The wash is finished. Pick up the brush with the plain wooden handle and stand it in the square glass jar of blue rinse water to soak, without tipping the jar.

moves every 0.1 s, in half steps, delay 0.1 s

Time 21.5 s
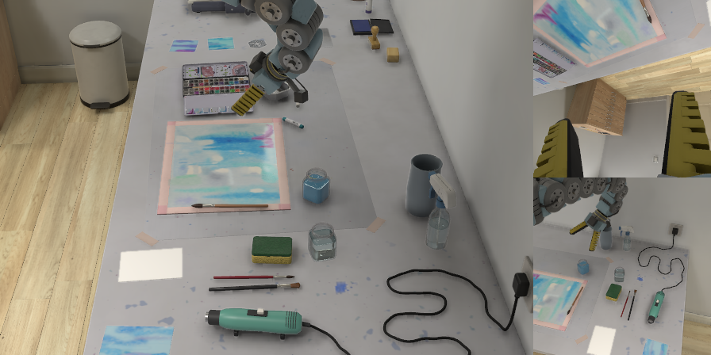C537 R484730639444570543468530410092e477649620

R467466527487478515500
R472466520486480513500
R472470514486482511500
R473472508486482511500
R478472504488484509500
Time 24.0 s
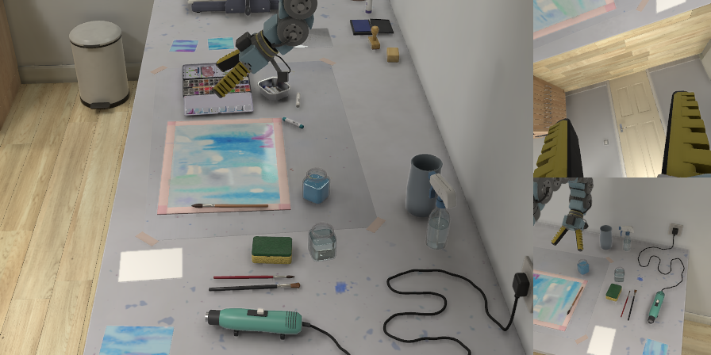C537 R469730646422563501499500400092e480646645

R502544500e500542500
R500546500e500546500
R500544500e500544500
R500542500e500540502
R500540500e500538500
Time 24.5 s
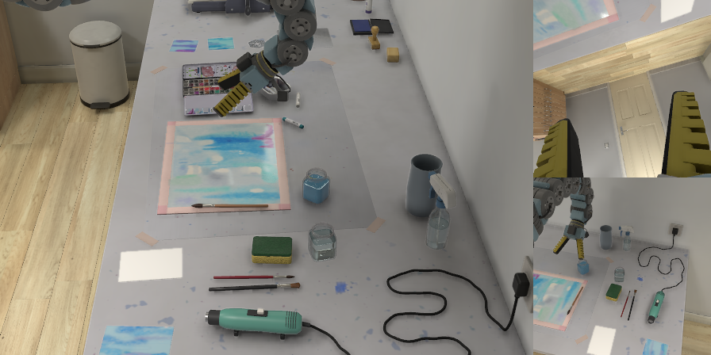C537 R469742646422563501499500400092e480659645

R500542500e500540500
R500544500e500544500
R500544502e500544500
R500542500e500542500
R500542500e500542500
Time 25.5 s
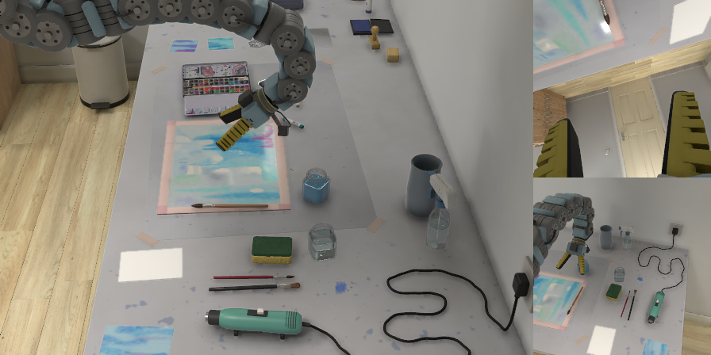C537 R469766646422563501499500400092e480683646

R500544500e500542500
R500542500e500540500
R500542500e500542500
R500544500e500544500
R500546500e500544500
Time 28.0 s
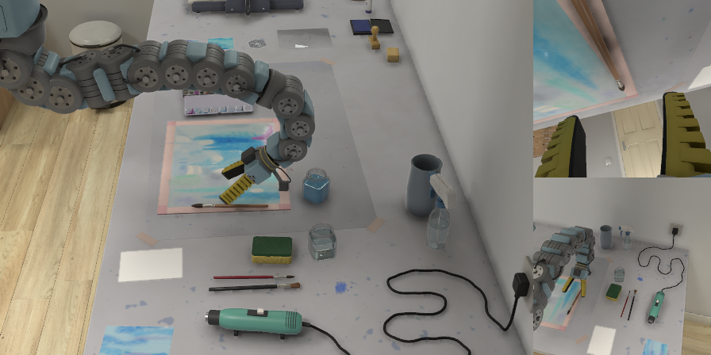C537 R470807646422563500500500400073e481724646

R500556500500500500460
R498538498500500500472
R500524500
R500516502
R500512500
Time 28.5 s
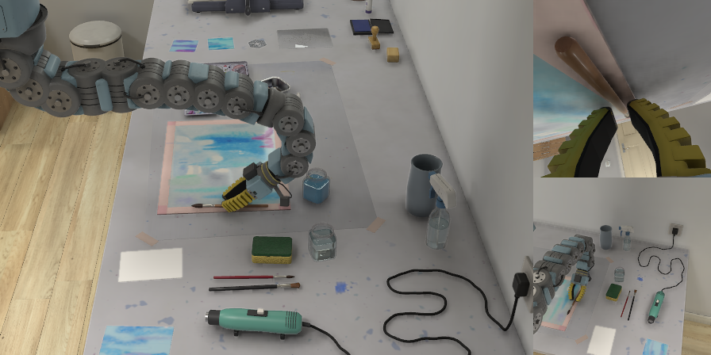C537 R470819647421562500500499400017e480739647

R500508498
hold
R500508500
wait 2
R500512500498500498491
R500516500498500498491
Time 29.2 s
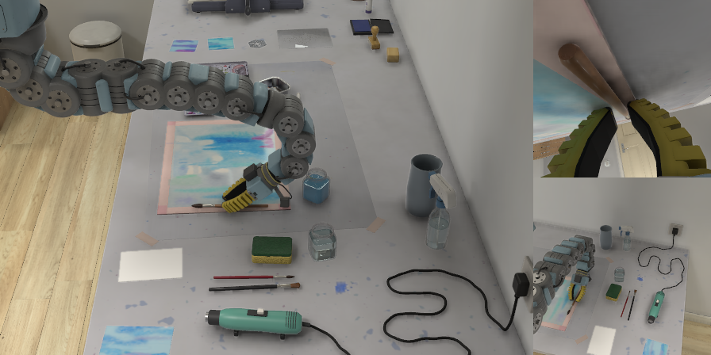C537 R470819647421562500500500400017e480740646

R500518500500502498491
R500518500500502498494
R498518498498500498495
hold
hold
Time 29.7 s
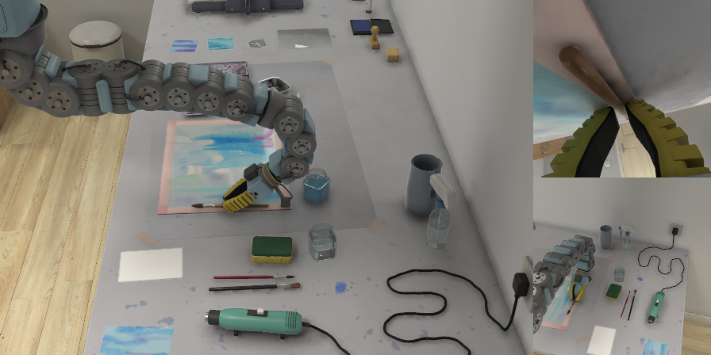C537 R470819647421562499500500400010e480740646

R502496500499502496500
R508472498496504493500
R524448497493508487500
R542436497490510480500
R556436496488514474500
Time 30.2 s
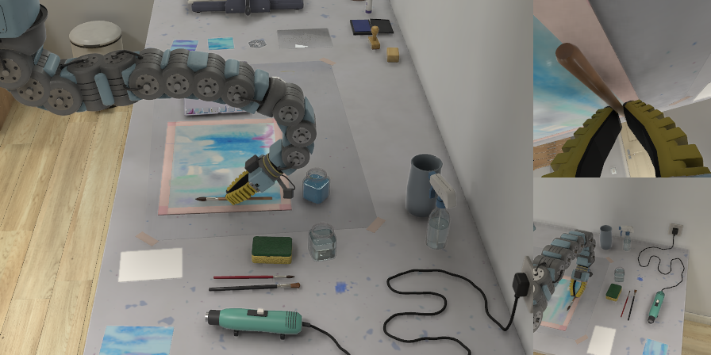C537 R474812646426568501496496400006e481731646

R565434499486516472500
R575438499486516470500
R580442502486516470500
R580446504486516472500
R577450505486514472500
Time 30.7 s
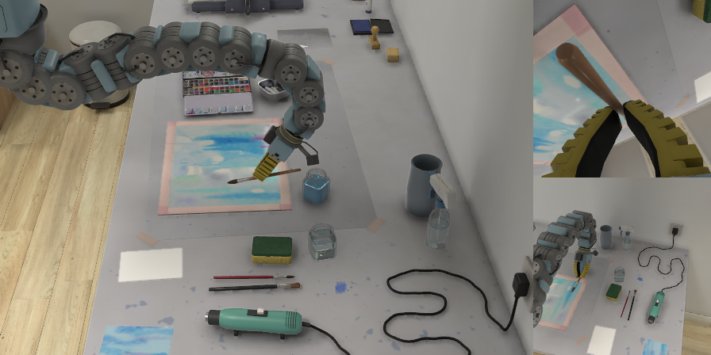C537 R494794646448585500479487403006e480709646

R564460505489512476500
R550472506490510482500
R542480504490510484500e496488519
R544476505492510481500e493486524
R555470509489512476500e491488535
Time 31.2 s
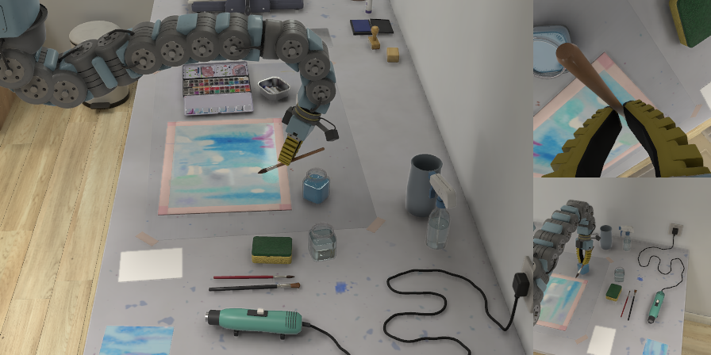C537 R509785648466594496465483408006e479702650

R559470510486516470500e487488544
R556474513486516470500e482494549
R548478513484514471500e475504558
R539486510484514473500e474506554
R529492512486514474500e471522555
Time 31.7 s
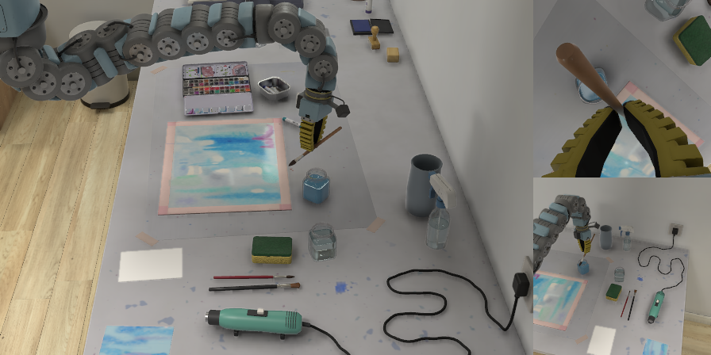C537 R524777651490599487448484416006e475702662

R526492509486512474500e466540560
R517498511487512476500e467546556
R517500511487512476500e468546552
R517502513486514474500e466554552
R515506513485514475500
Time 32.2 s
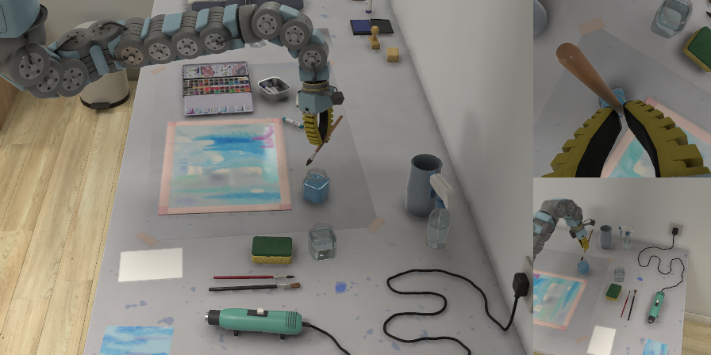C537 R530775653510597477434489426006e468710675

R508510511487510478500
R506508507493506485500
hold
R502498502498500498500
hold
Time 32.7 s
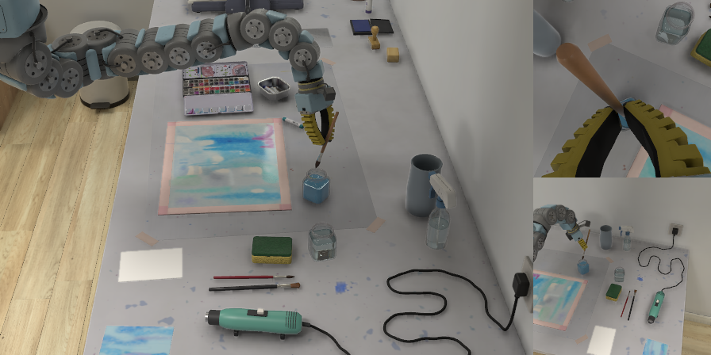C537 R532777655521593469428493431006e461721683

hold
hold
R498516502
R498536509
R492556510
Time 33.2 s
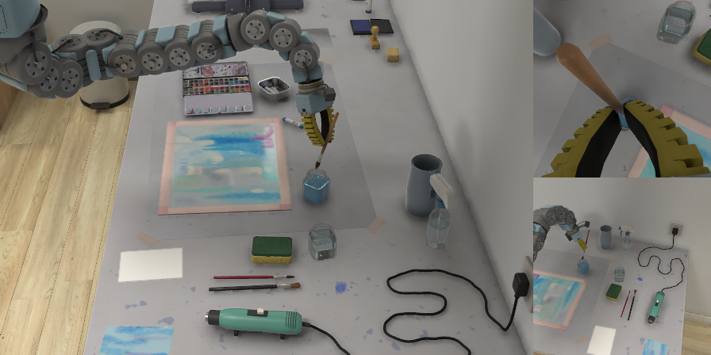C537 R532779656521593468428493431006e461722683

R490568510
R488568509
R487558507
R491540506
R495526505
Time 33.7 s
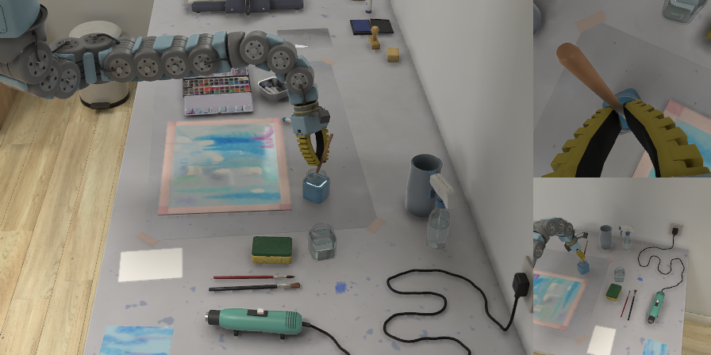C537 R529796658521592468428493431006e459731685

R498514502
R500506500500500500526e500496502
hold
hold
hold
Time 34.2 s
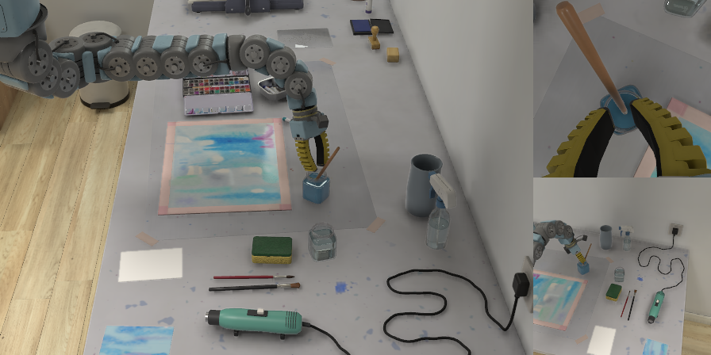C537 R528799659521592468428493431031e458732685

hold
R500500500
hold
hold
R488486513500500500540
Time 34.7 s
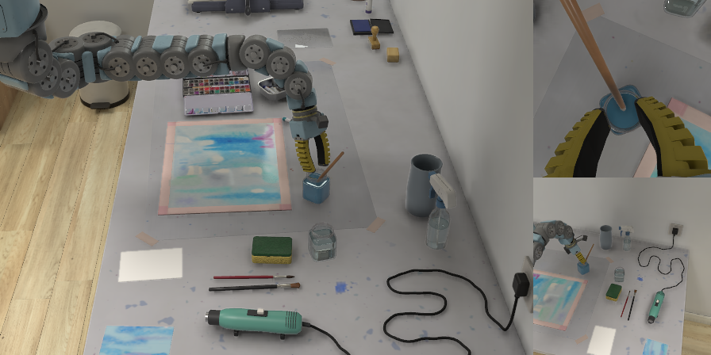C537 R528799659521592468428493431033e458732685

R477470527500500500540
R466458544500500500540
R461450547500502500534
R467458539
R477470527e484532503
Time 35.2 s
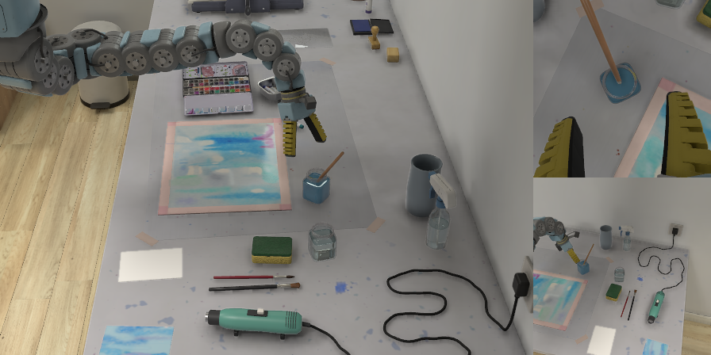C537 R521789668522592469428494431091e450729691

R482476520e491550488
R480482521e493544485
R483490518e498522492
Re502506498
R500500500500500502500
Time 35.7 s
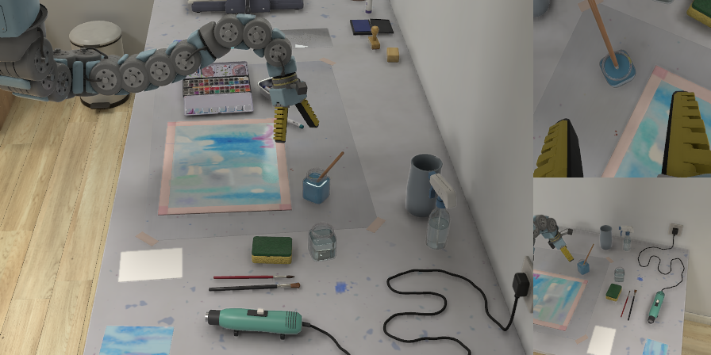C537 R516784673522592468428494431092e447736691

hold
hold
hold
hold
hold
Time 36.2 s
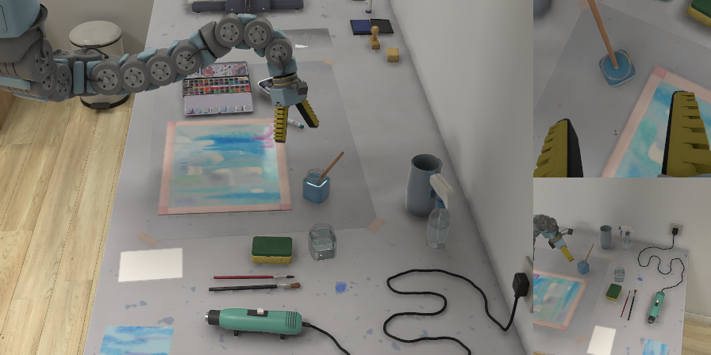C537 R516784673521593469428493431092e447736691

hold
hold
hold
hold
hold
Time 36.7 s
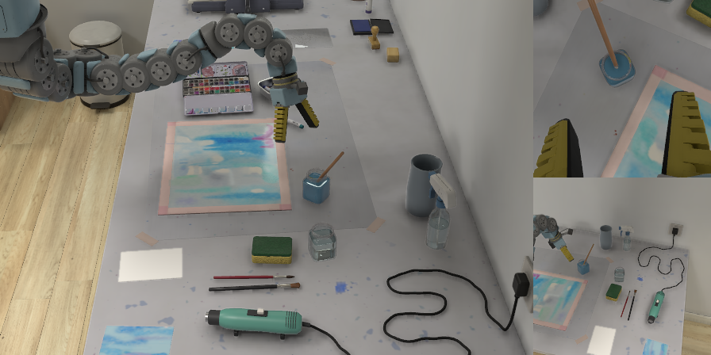C537 R516784673521593469428493431092e447736691

done
